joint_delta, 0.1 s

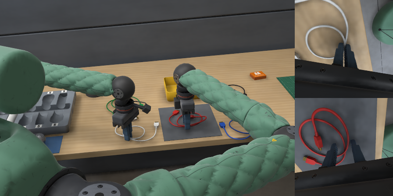R joints 82 30 -84 94 82 -92 118, 816 -54 20, 0 0 -100, -82 -57 0, 34. L joints 89 43 -96 120 85 -85 -11, 651 110 12, 0 0 -100, -100 -3 0, 6. Torso joints 539. Camera -272 -603 827, 73 48 -49, 52 -85 -7

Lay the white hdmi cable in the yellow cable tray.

R500500500500500500500500 L499500499499499501500494
